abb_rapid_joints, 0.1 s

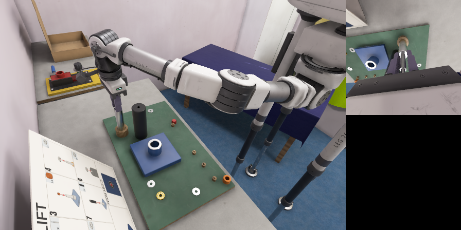R joints 3 104 91 59 76 96 117, 780 -355 154, -1 -1 -100, 0 -100 1, 20. Torso joints 581. Base. Camera 939 193 606, -44 -60 -67, -83 56 4
MoveAbsJ [2.7,104.4,91.3,59.4,76.3,95.9,117.3], vmax, fine, tool0;
g_MoveTo 20.2;
Set_torso [581.1];
Set_base [0.0,0.0,0.0];

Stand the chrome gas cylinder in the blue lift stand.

MoveAbsJ [2.7,104.3,91.4,59.3,76.3,95.8,117.3], vmax, fine, tool0;
g_MoveTo 0.2;
Set_base [-0.1,0.1,0.0];
